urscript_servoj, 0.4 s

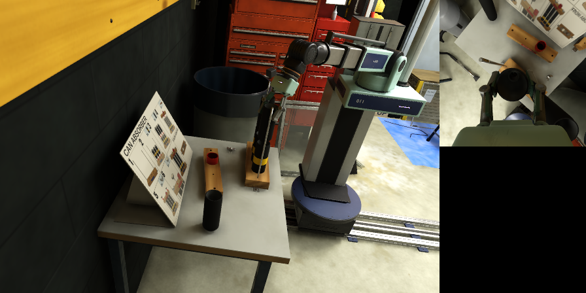R joints 45 99 94 91 0 -71 0, 579 -523 281, 33 -33 -88, -70 -71 0, 50. Torso joints 629. Camera 1521 -625 731, -84 -5 -54, -12 99 9
servoj([0.7803, 1.7295, 0.094, 0.091, 0.0015, -1.2407, 0.0000])
rq_move(121)
set_torso([0.629])

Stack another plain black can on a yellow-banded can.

servoj([0.7805, 1.7040, 0.093, 0.090, 0.0019, -1.2151, 0.0000])
rq_move(147)
